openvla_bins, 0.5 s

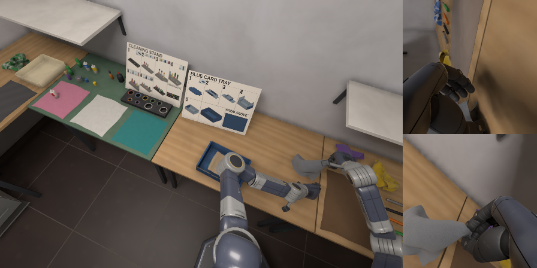R 607 146 882, 10 47 88, 39 -83 40, 0, tips 15 44 123, 21 57 126, 4 55 125, -12 50 122, -27 53 110. L 543 275 981, 28 -18 94, -89 -42 19, 45, tips 15 -17 125, 21 -77 125, 4 -77 125, -13 -77 122, -28 -80 109. Base. Camera 1004, 5 -50 -86

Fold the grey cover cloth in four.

128 128 128 128 128 128 0 128 128 128 128 128 128 128 128 128 128 128 128 128 128 128 150 138 120 136 99 77 95 128 124 128 128 131 128 128 131 128 128 131 128 128 131 128 128 128 128
